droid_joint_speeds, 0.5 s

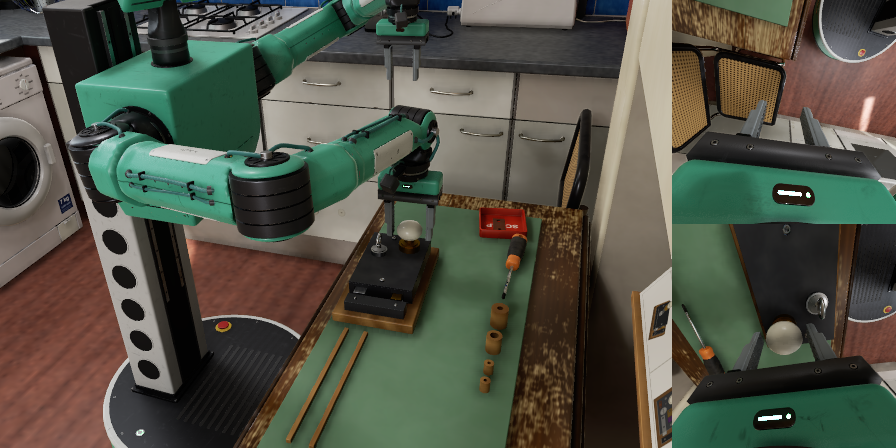R joints 99 22 -98 102 97 -84 -13, 539 -26 849, 0 0 -100, -100 -3 0, 63. L joints 116 74 -86 122 112 -110 -35, 418 367 1023, 1 0 -100, -100 -5 -1, 50. Torso joints 478. Base. Camera 786 -1013 1469, -32 80 -51, 94 35 -5

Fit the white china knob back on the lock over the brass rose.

[0.13, 0.06, 0.13, 0.03, 0.15, -0.16, -0.02, 0.43, 0.00, 0.00, 0.00, 0.00, 0.00, 0.00, 0.00, 0.54, 0.000, 0.000, 0.000, 0.000]
